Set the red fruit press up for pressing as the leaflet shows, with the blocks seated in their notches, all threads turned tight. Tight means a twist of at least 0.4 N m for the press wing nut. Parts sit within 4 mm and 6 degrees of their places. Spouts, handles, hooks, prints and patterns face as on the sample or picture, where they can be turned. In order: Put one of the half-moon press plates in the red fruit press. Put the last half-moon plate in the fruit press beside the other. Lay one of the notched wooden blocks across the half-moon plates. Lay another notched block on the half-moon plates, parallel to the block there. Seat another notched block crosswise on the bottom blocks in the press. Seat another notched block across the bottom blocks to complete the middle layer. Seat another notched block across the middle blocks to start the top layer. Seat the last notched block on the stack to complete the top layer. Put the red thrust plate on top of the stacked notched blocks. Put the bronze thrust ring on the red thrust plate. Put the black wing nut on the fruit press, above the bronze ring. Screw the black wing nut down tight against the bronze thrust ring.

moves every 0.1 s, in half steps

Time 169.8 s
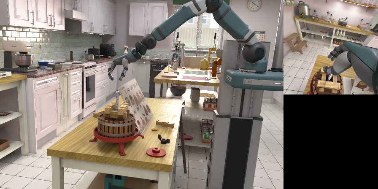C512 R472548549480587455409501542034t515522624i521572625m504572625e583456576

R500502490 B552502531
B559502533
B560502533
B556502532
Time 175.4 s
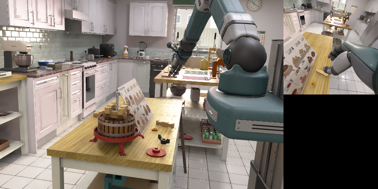C512 R545548613455587521544501590034t515522624i521572625m504572625e568456502

R498500500 B499499488
hold
R498500500
hold
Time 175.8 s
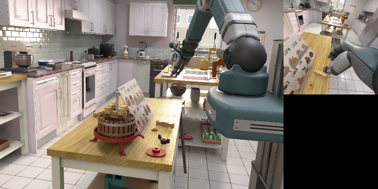C512 R549549614456587522546501589034t515522624i521572625m504572625e570456502

hold
B500500500
hold
hold
hold
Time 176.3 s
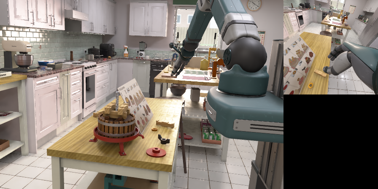C512 R549549614456587522546501589034t515522624i521572625m504572625e570456502

R500510502t500495500i500505500m500504500
R499524506
R498542514i500504500m500504500
R499558518
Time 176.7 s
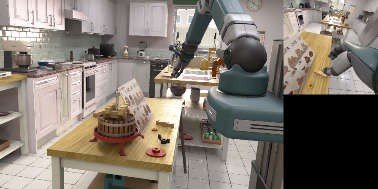C512 R548553616456587522546501589043t515518624i521576625m504576625e569459505

R500580524
R499594528
R499604530
R498606532
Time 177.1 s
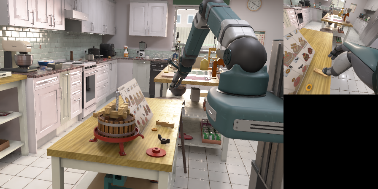C512 R548569620456587522546501589044t515518624i521576625m504576625e568473514

R500608533
R500606533502502500500
R501604531
R499598528
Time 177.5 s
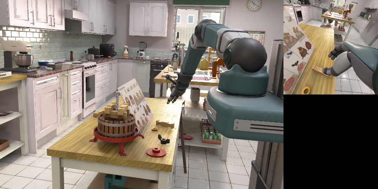C512 R548595628456587522546501589044t515518624i521576625m504577625e568495522

R500586524
R500568520
R501548514
R502530511
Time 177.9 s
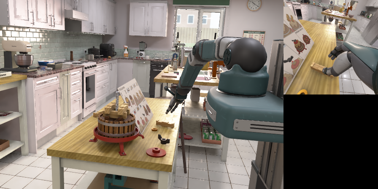C512 R547610633456587522546501589044t515518624i521576625m504577625e568513524

R501514504502500500500
hold
hold
hold
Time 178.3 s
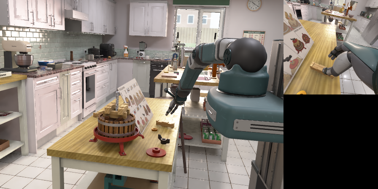C512 R547612633456587523546500589044t515518624i521576625m504577625e568516524

hold
R500514500
R500530500
R502548500
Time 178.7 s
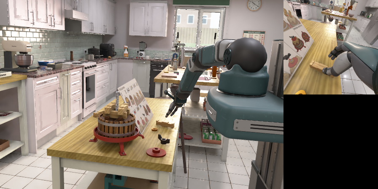C512 R547616633456587523546500589044t515518624i521576625m504577625e568519523

R502558500
R500556500
R500544500
R500528500
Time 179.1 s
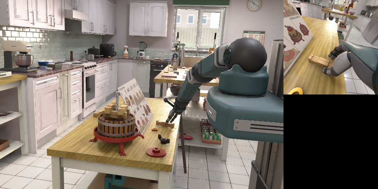C512 R547627633456587523546500589044t515518624i521576625m504577625e568534521

R502514500
hold
hold
R500500500
